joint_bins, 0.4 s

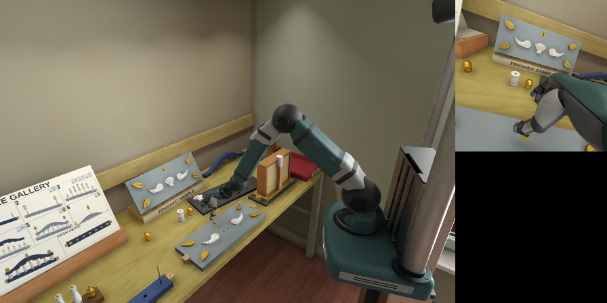R joints 12 42 111 -17 35, 650 -91 78, 27 30 -92, 77 -63 2, 45, tips 15 5 125, 15 88 125, 6 44 74. Torso joints 651. Base. Camera 226 802 833, 30 -86 -42, -95 -31 -4

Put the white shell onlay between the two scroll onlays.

146 151 75 161 126 121 128 128 128 128 128 128 128 128 128 128 128 128 128
